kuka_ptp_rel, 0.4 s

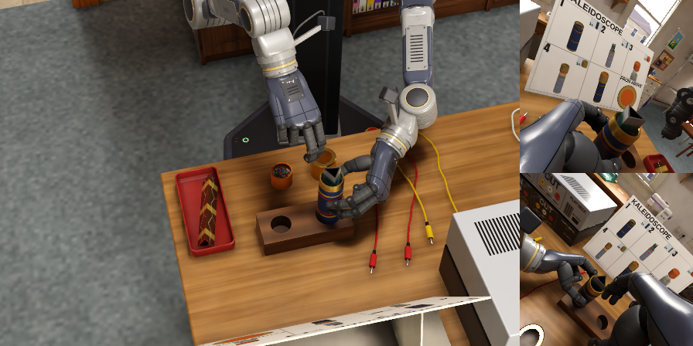R joints 2 25 -22 97 9 -82 2, 519 -59 186, 0 0 -100, 93 37 0, 58, tips 15 10 124, 24 83 125, 6 83 125, -10 41 64, -22 40 57. L joints -14 15 9 62 77 -33 -12, 580 -13 97, 17 -91 -37, -98 -18 0, 35, tips 15 -21 124, 24 -70 125, 6 -72 125, -10 -43 56, -22 -42 51. Torso joints 647. Base. Camera 1470 -126 1311, -62 -1 -79, 4 100 -4

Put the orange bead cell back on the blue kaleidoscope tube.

R: PTP_REL {A1 7.71, A2 -14.13, A3 1.42, A4 2.23, A5 5.94, A6 8.80, A7 -20.15}
R: GRIP(58.3)
R: SET_ring({ring_x 0.0, ring_y -0.9, ring_z 1.6})
R: SET_little({little_x 0.0, little_y -0.2, little_z 1.0})
L: PTP_REL {A1 0.01, A2 0.10, A3 0.01, A4 -0.16, A5 0.03, A6 0.00, A7 -0.06}
L: GRIP(20.6)
